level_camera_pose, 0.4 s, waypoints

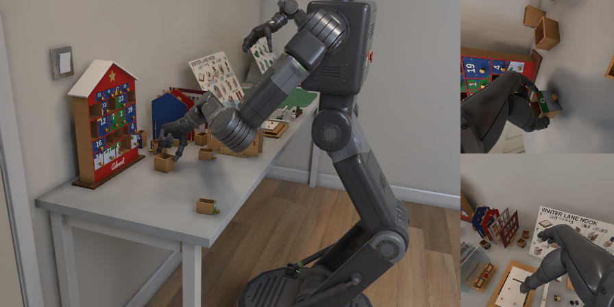R 124 251 1929, -17 86 -47, -94 0 35, 96, tips 15 -12 123, 21 106 124, 4 106 125, -13 107 122, -28 104 102. L -196 540 1392, -29 83 -48, 85 0 -52, 37, tips 15 -11 124, 16 -82 126, 6 -43 71, -9 -39 61, -22 -40 55. Base. Camera 587, 1 35 94, 100 -3 0
R531563732483586453406500535096t500500500i500500500m500500500r500500500l500500500 L451635598471583452585500448037t500500500i500500500m500500500r500500500l500500500 B500500500

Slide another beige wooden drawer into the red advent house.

R531562732 L451635599468579448585500448037i499500500m500500503r500500504l500500503
